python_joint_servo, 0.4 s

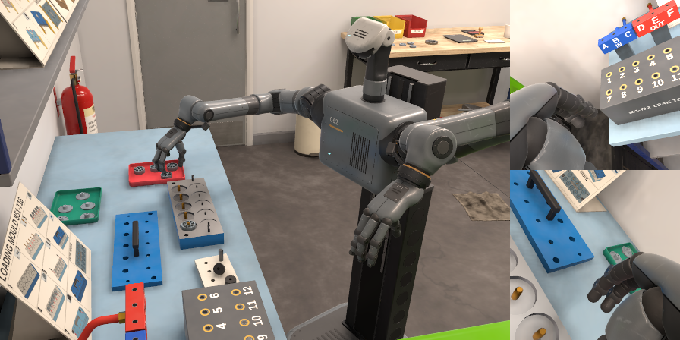R joints -25 69 24 115 72 -59 1, 471 -510 120, 2 -1 -100, 99 12 2, 56, tips 17 10 123, 27 83 125, 6 83 125, -13 40 66. L joints 62 142 -51 138 112 -49 28, 424 404 330, -1 0 -100, -100 -7 1, 96, tips 17 13 122, 29 -106 123, 6 -107 125, -18 -107 121. Torso joints 641. Base. Camera 1100 964 928, -49 -74 -46, -83 55 1
right.servo_j([-0.428, 1.210, 0.420, 2.000, 1.261, -1.022, 0.022])
right.gripper.move(0.056)
right.move_thumb(0.017, 0.010, 0.123)
right.move_index(0.027, 0.083, 0.125)
right.move_middle(0.006, 0.083, 0.125)
right.move_ring(-0.013, 0.040, 0.066)
left.servo_j([1.076, 2.479, -0.888, 2.405, 1.952, -0.862, 0.487])
left.gripper.move(0.096)
left.move_thumb(0.017, 0.013, 0.122)
left.move_index(0.029, -0.106, 0.123)
left.move_middle(0.006, -0.107, 0.125)
left.move_ring(-0.018, -0.107, 0.121)
torso.move(0.641)
base.move(0.000, 0.000, 0.000)

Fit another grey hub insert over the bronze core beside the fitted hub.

right.servo_j([-0.405, 1.177, 0.445, 1.730, 1.403, -1.018, -0.289])
left.servo_j([1.075, 2.479, -0.887, 2.405, 1.951, -0.862, 0.488])
